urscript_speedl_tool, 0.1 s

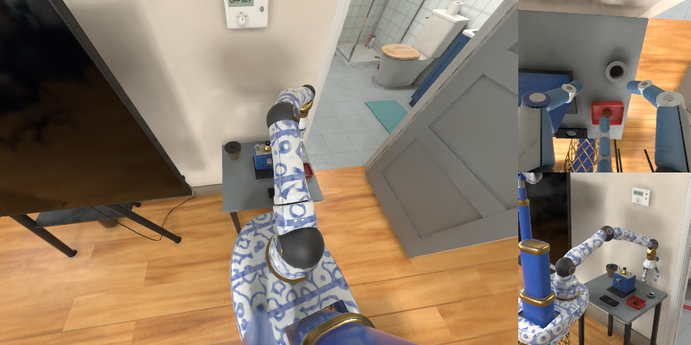R 202 676 686, 0 100 -1, 94 -1 -34, 73, tips 0 -44 146, 39 22 146, -39 22 147. Base. Camera 1476, 0 83 56, 100 0 0

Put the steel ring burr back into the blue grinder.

speedl(in_tool([0.054, 0.063, 0.201, 0.04, -0.03, -0.34]), a=5)
rq_move(122)
set_thumb([0.000, 0.000, 0.000])
set_index([0.000, 0.000, 0.000])
set_middle([0.000, 0.000, 0.000])
set_base([0.000, 0.000, 0.00])
